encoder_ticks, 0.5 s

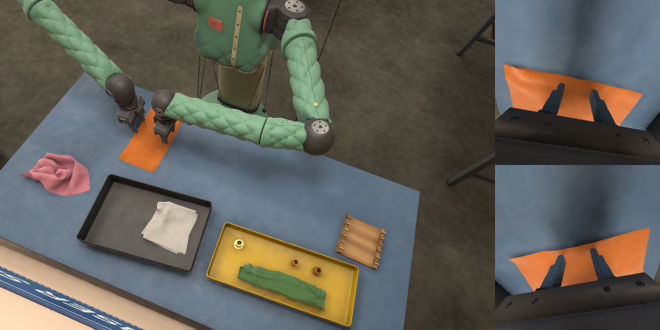R joints 115 48 -121 125 -82 67 159, 624 -173 43, 0 7 -100, -100 -3 0, 48. L joints 93 29 -95 117 90 -80 -1, 623 -46 43, 0 -9 -100, 100 1 0, 48. Torso joints 544. Base. Camera 1150 372 1089, -45 -8 -89, -35 93 9
3352,2595,670,3470,1112,2809,3862,48,3105,2375,966,3383,3073,1132,2035,48,544,0,0,2048

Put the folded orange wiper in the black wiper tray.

3349,2588,665,3470,1106,2804,3872,48,3099,2366,965,3376,3071,1136,2037,48,547,0,0,2048
